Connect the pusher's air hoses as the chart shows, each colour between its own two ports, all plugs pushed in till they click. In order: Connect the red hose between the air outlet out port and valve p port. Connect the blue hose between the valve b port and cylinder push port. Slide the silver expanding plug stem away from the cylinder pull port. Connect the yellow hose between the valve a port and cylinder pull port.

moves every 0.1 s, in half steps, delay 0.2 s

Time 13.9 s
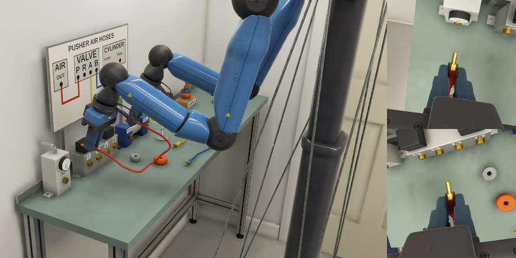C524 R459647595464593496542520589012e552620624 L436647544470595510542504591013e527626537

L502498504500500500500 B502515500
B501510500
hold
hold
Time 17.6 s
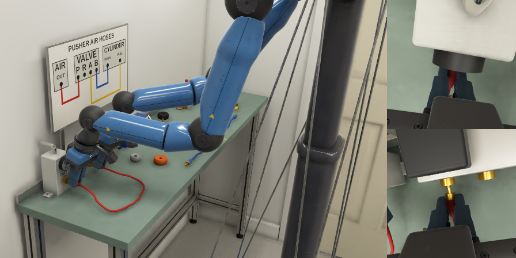C524 R435681581465593495540520589012e529610609 L422681552472596509541503591013e517625531

hold
hold
hold
hold
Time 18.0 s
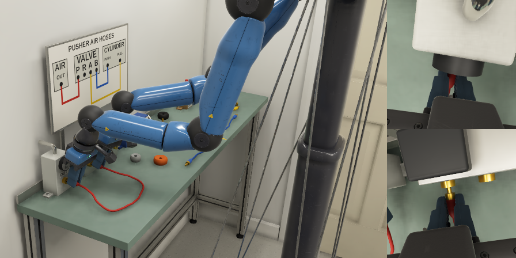C524 R434681581465593495540520589012e529609609 L422681553472596509541503591013e516624531

R492498503 L490500503
R487498506 L485500506
R479500511 L477500509
R471500513500500504500 L469500512502498504500
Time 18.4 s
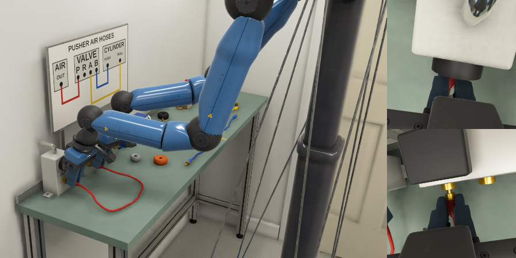C524 R434681581465593495540520589012e528609609 L421681553472596509541503591013e515624532

R467500514 L467500514
R465500514503502506500 L465502514
R471500511 L471500509
hold
